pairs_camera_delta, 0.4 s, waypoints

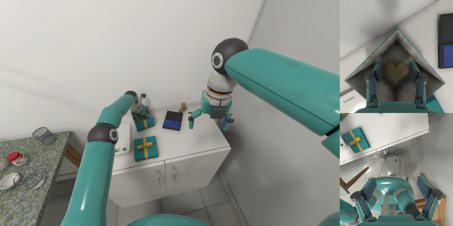R 125 47 443, 0 70 71, 100 5 -5, 96. L -176 26 890, 11 45 88, 94 24 -24, 64. Camera 700, 0 -70 -71

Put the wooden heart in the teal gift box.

R: position x=+0 y=+0 z=+0 | L: position x=+0 y=+20 z=+24 rotation rx=+0.3 ry=-0.1 rz=+0.0 grip=-4
